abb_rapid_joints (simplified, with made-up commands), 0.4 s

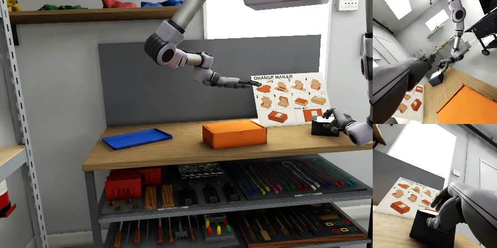R joints 3 8 39 151 -65 -135, 431 -135 879, 69 57 -45, 55 0 84, 26, tips 15 26 125, 22 68 126, 5 67 125, -11 40 66, -27 38 60. L joints -26 37 114 97 -58 -81, 290 220 992, 15 -44 -88, -27 84 -47, 29, tips 56 -104 74, 30 -143 97, 5 -153 101, -20 -145 97, -44 -122 85. Torso joints 666. Base. Camera -1040 -116 1214, 88 41 -23, 41 -91 -4
T_ROB_R: MoveAbsJ [2.7,8.3,39.0,151.2,-64.9,-134.9], v10, fine, tool0;
T_ROB_R: g_MoveTo 26.4;
T_ROB_R: Set_thumb [15.3,26.2,124.7];
T_ROB_R: Set_index [22.3,67.8,125.6];
T_ROB_R: Set_middle [5.0,67.4,125.2];
T_ROB_R: Set_ring [-11.3,40.0,66.4];
T_ROB_R: Set_little [-27.1,37.7,59.8];
T_ROB_L: MoveAbsJ [-26.0,37.2,114.3,97.1,-58.0,-81.0], v10, fine, tool0;
T_ROB_L: g_MoveTo 29.3;
T_ROB_L: Set_thumb [55.6,-103.6,74.4];
T_ROB_L: Set_index [30.3,-142.8,96.9];
T_ROB_L: Set_middle [5.0,-153.0,101.5];
T_ROB_L: Set_ring [-20.1,-144.6,97.2];
T_ROB_L: Set_little [-44.3,-122.1,85.1];
Set_torso [666.5];
Set_base [0.0,0.0,0.0];

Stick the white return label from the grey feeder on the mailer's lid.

T_ROB_R: MoveAbsJ [3.2,8.3,38.6,151.1,-64.8,-134.9], v10, fine, tool0;
T_ROB_R: g_MoveTo 26.7;
T_ROB_R: Set_thumb [15.4,25.9,124.8];
T_ROB_R: Set_index [22.3,68.0,125.3];
T_ROB_R: Set_middle [5.0,67.6,125.2];
T_ROB_R: Set_ring [-11.3,39.2,66.2];
T_ROB_R: Set_little [-27.1,37.7,60.0];
T_ROB_L: g_MoveTo 29.2;
T_ROB_L: Set_index [30.1,-142.8,96.9];
T_ROB_L: Set_ring [-20.2,-144.4,97.2];
T_ROB_L: Set_little [-43.9,-121.6,85.6];
